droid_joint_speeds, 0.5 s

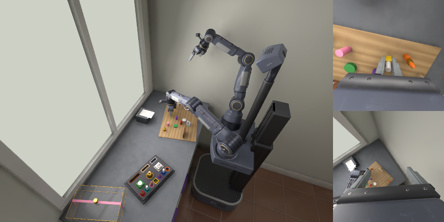R joints 2 6 22 63 -41 94 34, 463 -323 512, 41 -23 -88, -49 -87 0, 105. L joints -29 78 2 44 -21 69 57, 579 -111 38, 0 0 -100, 31 -95 0, 18. Torso joints 501. Base. Camera 211 963 1169, 26 -67 -70, -93 -36 0

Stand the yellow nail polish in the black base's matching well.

[0.00, 0.00, 0.00, 0.00, 0.00, 0.00, 0.00, 0.05, -0.02, -0.15, 0.00, 0.04, 0.02, 0.11, 0.00, 1.00, 0.000, 0.000, 0.000, 0.000]
